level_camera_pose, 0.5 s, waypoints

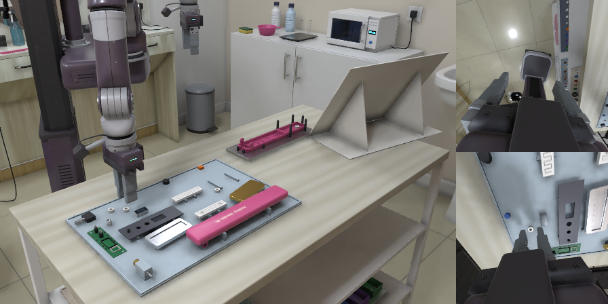R -234 518 854, 0 100 0, 68 0 -74, 23. L -136 336 1568, 0 100 0, 34 0 -94, 94. Base. Camera 572, 0 43 90, 100 0 0
R441629463500600500568500426023 L466584642500600500534500406094 B500500500

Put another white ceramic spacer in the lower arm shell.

R440638464
